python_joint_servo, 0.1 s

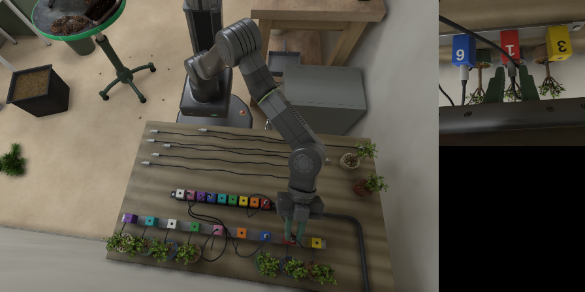R joints -41 48 54 -44 46 63, 744 377 73, 76 -1 -65, 1 100 0, 20. Torso joints 254. Base. Camera 785 221 740, -40 -11 -91, -11 99 -7
arm.servo_j([-0.707, 0.834, 0.947, -0.763, 0.805, 1.105])
arm.gripper.move(0.020)
torso.move(0.254)
base.move(0.000, 0.000, 0.000)

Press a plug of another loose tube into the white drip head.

arm.servo_j([-0.715, 0.819, 0.961, -0.768, 0.812, 1.111])
arm.gripper.move(0.026)
